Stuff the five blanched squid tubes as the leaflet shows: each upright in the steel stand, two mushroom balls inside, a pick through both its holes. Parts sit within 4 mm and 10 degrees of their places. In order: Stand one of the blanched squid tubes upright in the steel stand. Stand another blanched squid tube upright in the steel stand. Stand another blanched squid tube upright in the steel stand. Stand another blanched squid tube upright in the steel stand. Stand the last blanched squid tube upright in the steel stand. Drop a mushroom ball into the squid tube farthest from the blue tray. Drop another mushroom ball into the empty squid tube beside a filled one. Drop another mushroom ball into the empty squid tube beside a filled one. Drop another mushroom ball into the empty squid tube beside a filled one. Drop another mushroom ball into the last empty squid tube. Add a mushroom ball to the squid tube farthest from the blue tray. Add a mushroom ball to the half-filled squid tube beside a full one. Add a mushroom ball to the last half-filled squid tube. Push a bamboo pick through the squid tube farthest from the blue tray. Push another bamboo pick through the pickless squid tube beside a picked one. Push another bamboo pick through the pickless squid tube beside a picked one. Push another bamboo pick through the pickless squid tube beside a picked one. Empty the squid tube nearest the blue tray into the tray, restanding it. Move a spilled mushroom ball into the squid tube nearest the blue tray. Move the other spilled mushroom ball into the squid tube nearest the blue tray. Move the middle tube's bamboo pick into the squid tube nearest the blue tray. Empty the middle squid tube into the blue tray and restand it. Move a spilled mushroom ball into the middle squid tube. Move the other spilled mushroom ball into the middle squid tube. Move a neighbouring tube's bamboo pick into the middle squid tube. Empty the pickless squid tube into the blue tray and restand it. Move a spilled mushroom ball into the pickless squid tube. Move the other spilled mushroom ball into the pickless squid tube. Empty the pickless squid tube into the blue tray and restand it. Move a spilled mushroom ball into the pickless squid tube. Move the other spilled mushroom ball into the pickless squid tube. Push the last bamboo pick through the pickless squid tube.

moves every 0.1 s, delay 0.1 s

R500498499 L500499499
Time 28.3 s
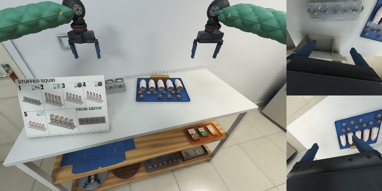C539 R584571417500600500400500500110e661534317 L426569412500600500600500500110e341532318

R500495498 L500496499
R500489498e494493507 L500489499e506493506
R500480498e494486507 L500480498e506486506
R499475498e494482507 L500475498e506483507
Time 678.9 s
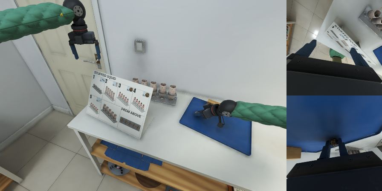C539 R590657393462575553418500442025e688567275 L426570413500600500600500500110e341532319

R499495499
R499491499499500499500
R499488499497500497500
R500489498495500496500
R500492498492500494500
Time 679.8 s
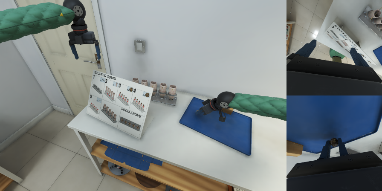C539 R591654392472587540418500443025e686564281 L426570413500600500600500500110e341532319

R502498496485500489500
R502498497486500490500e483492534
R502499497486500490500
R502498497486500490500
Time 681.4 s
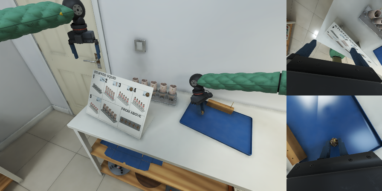C539 R596653389527588461418500443025e659555322 L426570412500600500600500500110e341531318

R502504497489500492500
R502505498493500494500
R501504498496500496500
R501503498498500498500
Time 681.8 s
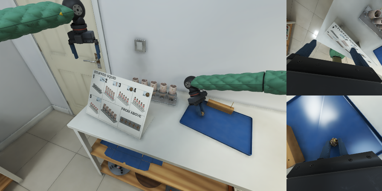C539 R597655388536577448418500443025e652557329 L426570412500600500600500500110e342531318

R500502499
R500501499
R500500499
hold
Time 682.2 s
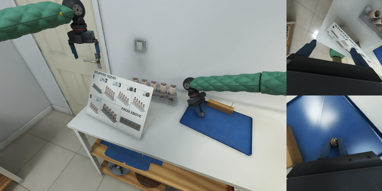C539 R597657388538575446418500443025e650558330 L426570412500600500600500500110e341531318

hold
R500499499
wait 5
R501499499
R502499499
hold
hold
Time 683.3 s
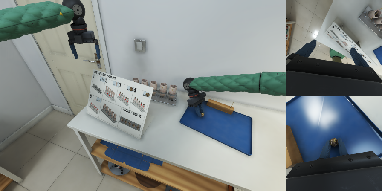C539 R597657388538575446418500443025e651559330 L426570412500600500600500500110e341531318

R500499499
R500499499500500500515
hold
hold
hold
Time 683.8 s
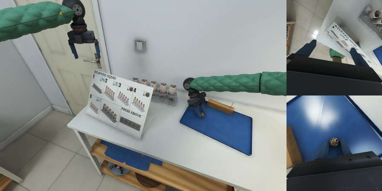C539 R597657388538575446418500443040e651559330 L426570412500600500600500500110e341531318

R499497500
R496488505e488497510
R492479510501499501500 Le506500507
R493477509504495505500e495490505
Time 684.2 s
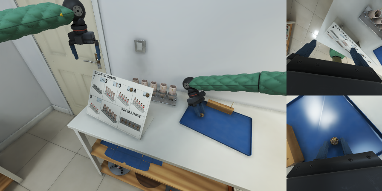C539 R596656389538575446418500443040e650560330 L426571412500600500600500500110e341533318

R498483502506491508500e506493495
R501484500508489511500
R502491498509488512503
R502494498510488512500
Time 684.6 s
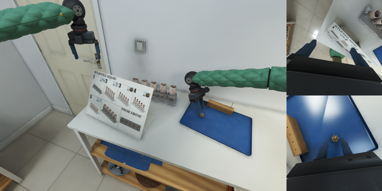C539 R595648391534584458427496432040e654554327 L426570412500600500600500500110e342531318

R502494498510488512500
R501494498509488513500
R501493498509487513500
R500493498509487512500
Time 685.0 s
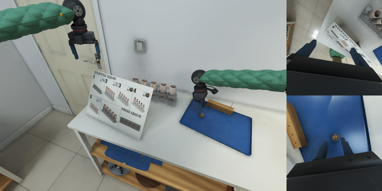C539 R595646391524594476441494420043e663553317 L426570412500600500600500500110e341531318

R501492498510488512500
R500492497509489512500
R501493496509488512500e514502480
R502497494508490511500
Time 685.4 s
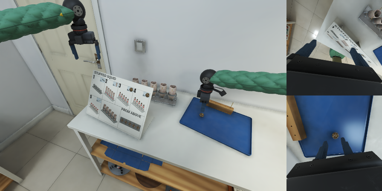C539 R596644390512599490455497411043e672554306 L426570412500600500600500500110e341531318

R504502493506492508500
R502508494503496505500
R500509498
R499506499
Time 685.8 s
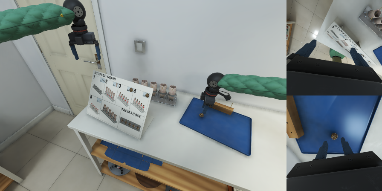C539 R597646389500600500466500406043e678556297 L426571412500600500600500500110e341532319

hold
hold
hold
hold
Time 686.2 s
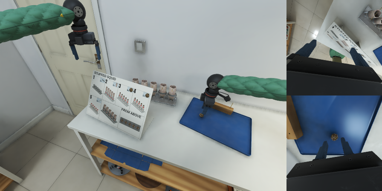C539 R597648388500600500466499406043e678556297 L426571412500600500600500500110e341532318

hold
hold
R498498500
hold
R499498499
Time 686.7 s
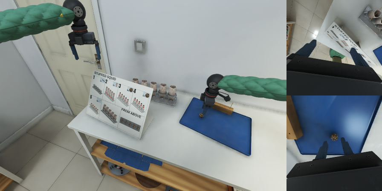C539 R596648389500600500466499406043e678556297 L426571412500600500600500500110e341532318

hold
hold
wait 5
R499509499500500500497
R499520498500500500496
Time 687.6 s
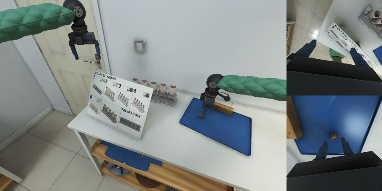C539 R596647389500600500466499406043e678556297 L426571412500600500600500500110e341532318

R500523498
R500519499501500499497
R499512499
R499504499
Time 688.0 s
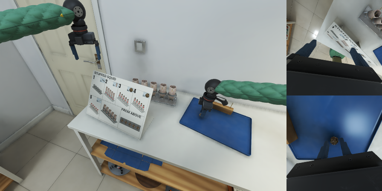C539 R596656389500600500466500406036e677560299 L426571412500600500600500500110e341532318

R500500498500500500500
hold
R499499499500500500497
R499498499500500500496e496499507
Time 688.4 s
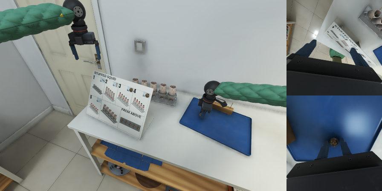C539 R596658388500600500466500406036e676560299 L426571412500600500600500500110e341532318

Re495500508
R500498499500500500497
hold
R500498499500500500497
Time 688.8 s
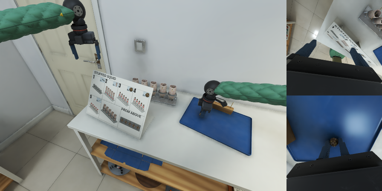C539 R596657388500600500466500406029e676559299 L426570412500600500600500500110e341531318

hold
hold
R499500499
R499502499
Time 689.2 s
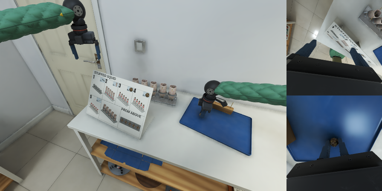C539 R596657388500600500466500406026e676559299 L426570412500600500600500500110e341531318

R499502499
hold
hold
R500501499
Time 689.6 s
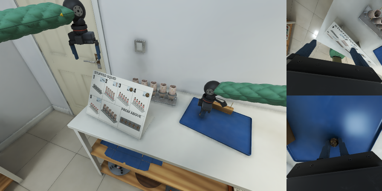C539 R596658389500600500466500406027e676560300 L426570412500600500600500500110e341531319

hold
hold
R500488499500500500497
R499475500500500500496
R493462503500499500509e497488506
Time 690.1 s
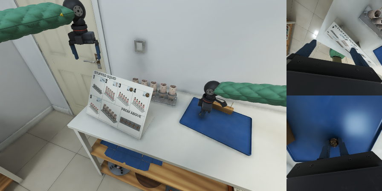C539 R596657388500600500466500406026e676559299 L426570412500600500600500500110e341531318

R486458506500498500497e492486513
R475463514500493500496e484487525 Le505502506
R466472520500488500509
R463478522500484500500
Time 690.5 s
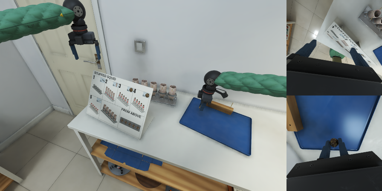C539 R591642392500600500470500404025e674554302 L426570412500600500600500500110e341532319

R464480521500482500500
R467483519500482500500
R467482519501481500500e471494534
R467482519501481500500e470494533
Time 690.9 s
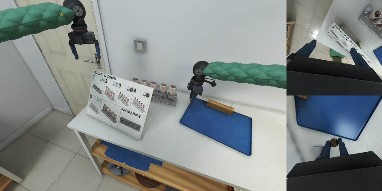C539 R576634401500600499495499400026e665551314 L426571412500600500600500500110e341531318

R466483519501481500500e468494533
R466486519500482500500
R466485521500482500500
R466486521500481500500
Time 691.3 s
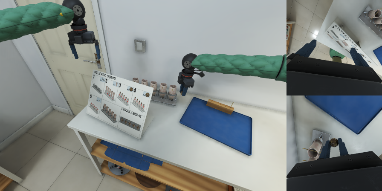C539 R564628408500600500519500402026e655547326 L426570412500600500600500500110e341531318

R466487520501481500500
R466488520501481500500e464498528
R467489519501482500500e463497527
R465489520501482500500
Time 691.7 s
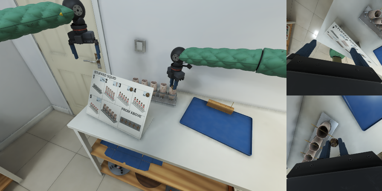C539 R548622418500600500548500412026e643546336 L426570412500600500600500500110e342531318

R466490520500482500500
R466491521500481500500
R466492521501481500500
R466494520501482500500e456504523
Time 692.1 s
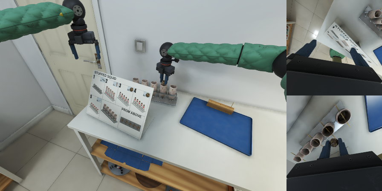C539 R533619428501600500570499429026e629545345 L426570412500600500600500500110e342531318

R466494520500482501500e455505522
R465494521500481501500e453506521
R465495521501482500500
R460497524501485500500
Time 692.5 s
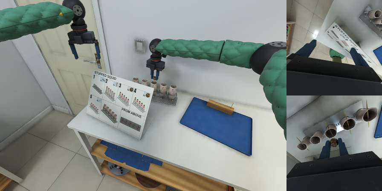C539 R520617436500600499585499447026e613545353 L426570412500600500600500500110e342531317

R461499524501489500500
R473511516e456513513
R490521506501498500500
R501521500
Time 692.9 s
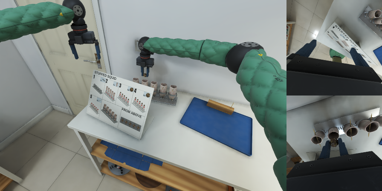C539 R503618446501600500594499466026e596547359 L426571412500600500600500500110e343531317

R503513498
R502506498
R500504498
R499502499
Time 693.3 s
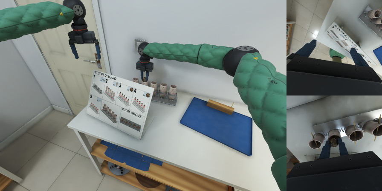C539 R503625446500600500594500466026e595551359 L427570411500600500600500500110e342531317

R500502499
hold
hold
hold
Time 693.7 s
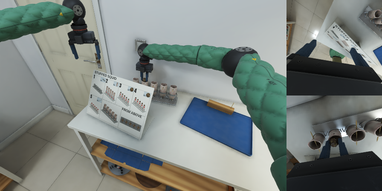C539 R503627446501600500594500466026e595552359 L426570412500600500600500500110e342531317

hold
hold
hold
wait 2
R503499499
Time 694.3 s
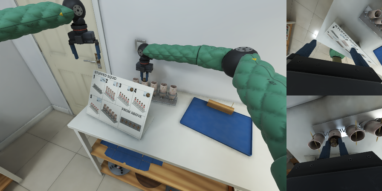C539 R503627446500600500594500466026e595552359 L426570412500600500600500500110e342531317

hold
hold
R501498498
hold
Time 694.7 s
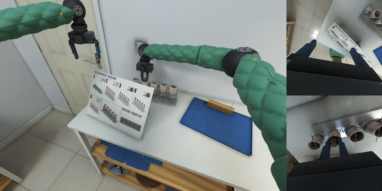C539 R503627446500600500594500466026e595552359 L427570412500600500600500500110e342531317

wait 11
R501498498
hold
hold
hold
hold
hold
hold
hold
hold
R501498499500500500510
hold
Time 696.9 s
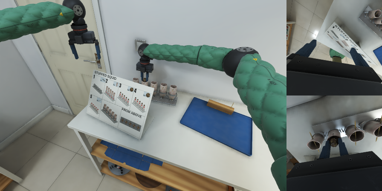C539 R504627446500600500594500466026e596552359 L427570412500600500600500500110e342531317

hold
hold
hold
hold
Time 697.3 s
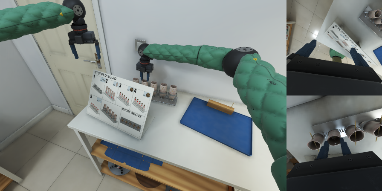C539 R504627446501600500594500466036e595552359 L427570412500600500600500500110e342531317

R501495497
R500486495
R498480489
R494482480e498495500
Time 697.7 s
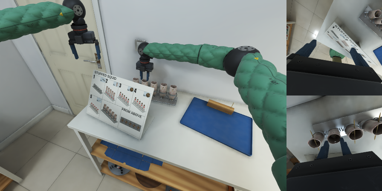C539 R503623445500600500594500466036e596551359 L427570411500600500600500500110e342531317

R493489474e499496500
R493493475e497499501
R494495481
R496496489
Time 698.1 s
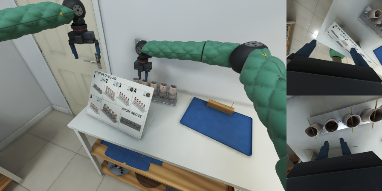C539 R500620437501600501594500466036e599547358 L426570412500600500600500500110e342531318

R500498495
hold
hold
hold
hold
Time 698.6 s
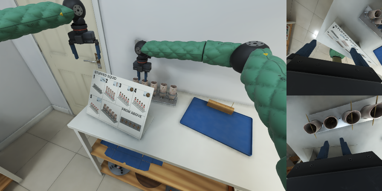C539 R499619434501600500594500466036e600546357 L426570412500600500600500500110e342531318

hold
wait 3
R512500494500501501500
R525501489501503503500
R537502486502509506500
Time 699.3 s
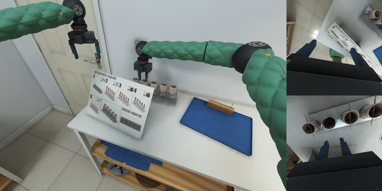C539 R502620433500600500594500465036e602547357 L427570412500600500600500500110e343531317

R540502485503513508497e544510483
R537502486503515510500e542509482
R529501488502516511500
R525501489502516510500
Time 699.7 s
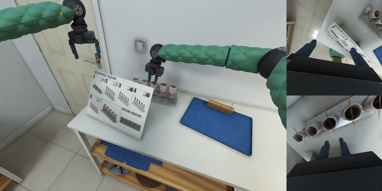C539 R517621427488599506585514448033e622549349 L426570412500600500600500500110e342531318

R525502490503516510500
R526501491503516511500
R527501490503516511500
R527501490503516510500e530511478
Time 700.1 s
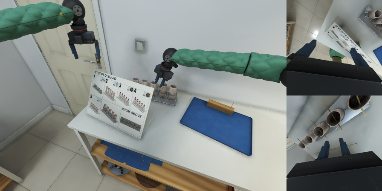C539 R527622424475596514567527431033e639553339 L426570412500600500600500500110e342531318

R528500490503517510497e529510477 Le506502507
R527499490503516511500e528510476
R526500490503516511500
R527501491504516510500
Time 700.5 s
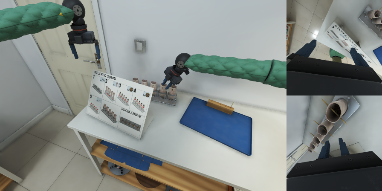C539 R538622420466591526544539419030e653556328 L426570412500600500600500500110e341531318

R527501491504516510500
R528500491503516511500
R528501491503517511500
R527500491503516510500
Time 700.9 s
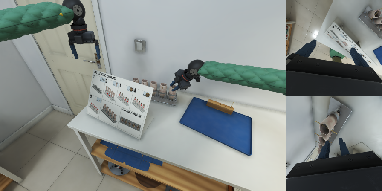C539 R549623417461583539517548414030e665560315 L426570412500600500600500500110e341531318

R528500491503516510497
R527500491503516510496e517507475
R527501490503516510500
R527500490504516510500
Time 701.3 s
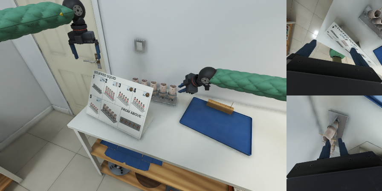C539 R561623414460575552489552415026e675563302 L426570412500600500600500500110e341531318

R528500491504516510500
R528500491503516511500
R529500491503516511500
R528500490503516510500
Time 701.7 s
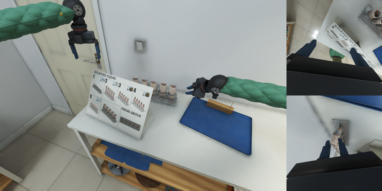C539 R573624410462567564461552424026e682567288 L426570412500600500600500500110e341531319

R528500490504517510500
R528499491504517510500
R529500491504516510497
R528500490503516510496
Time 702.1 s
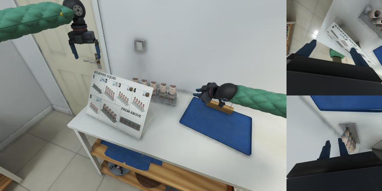C539 R585624407470558576437548439026e687570276 L426570413500600500600500500110e341531319

R528500490503516510500e505502483
R529500490504517511500
R528500490504516511500
R529501489503516510500
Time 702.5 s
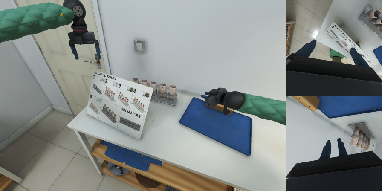C539 R598626403481550584418539458022e690571265 L426570413500600500600500500110e341531319

R530500490503517510500
R530500489503517510500
R528500489504516510500
R529500489504516510500
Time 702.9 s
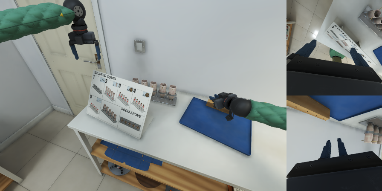C539 R610627399495545589406527481022e692571257 L426570413500600500600500500110e341531319

R529500489503517510497
R530500489503516510500
R531501488503516510500
R536502486503516510500
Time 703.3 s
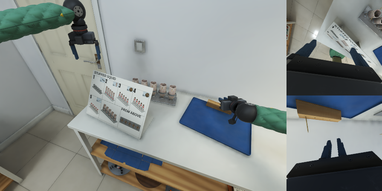C539 R623627395510541591401513505019e694569251 L426570413500600500600500500110e341531319

R540503485503516509500
R540507488502511506500
R534511493501506503500
R521512499
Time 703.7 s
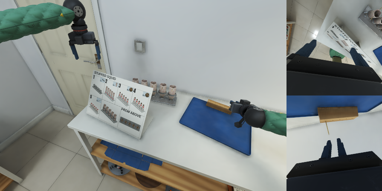C539 R638630390521539589403501523019e695565244 L426570413500600500600500500110e341531319

R509510503
R501505503
hold
hold
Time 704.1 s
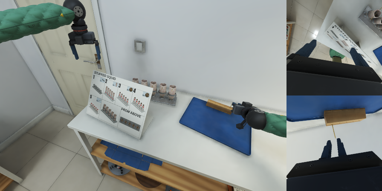C539 R644635391523539589403500525019e695565243 L426571413500600500600500500110e341532319

hold
R499498499
hold
R498498500
